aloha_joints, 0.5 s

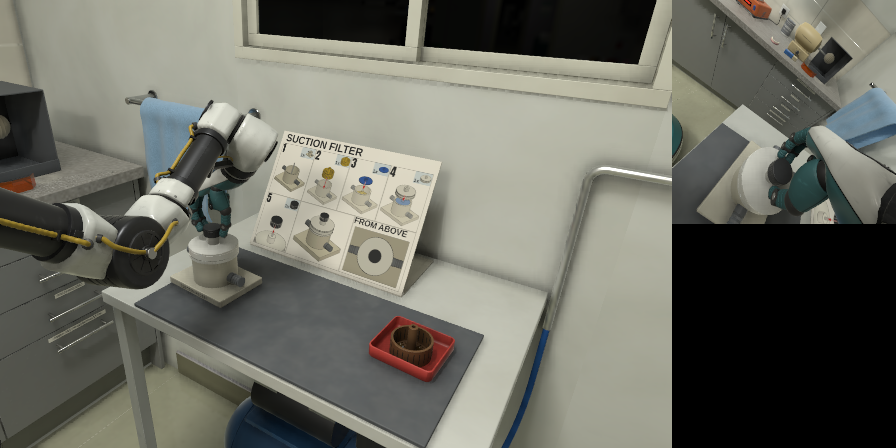R joints 44 14 73 48 -103 -62, 573 -242 144, 0 0 -100, 34 94 0, 40, tips 15 20 124, 24 74 125, 6 75 126, -10 41 66, -21 39 60. Torso joints 456. Base. Camera -233 -650 568, 89 17 -42, 21 -98 4
[0.770, 0.251, 1.275, 0.844, -1.801, -1.076, 0.41, 0.015, 0.020, 0.124, 0.024, 0.074, 0.125, 0.006, 0.075, 0.126, -0.010, 0.041, 0.066, -0.021, 0.039, 0.060, 0.456, 0.000, 0.000, 0.000]

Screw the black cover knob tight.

[0.766, 0.250, 1.281, 0.835, -1.793, -1.063, 0.31, 0.015, 0.025, 0.124, 0.024, 0.070, 0.126, 0.006, 0.068, 0.126, -0.010, 0.041, 0.066, -0.021, 0.039, 0.060, 0.456, 0.000, 0.000, 0.000]
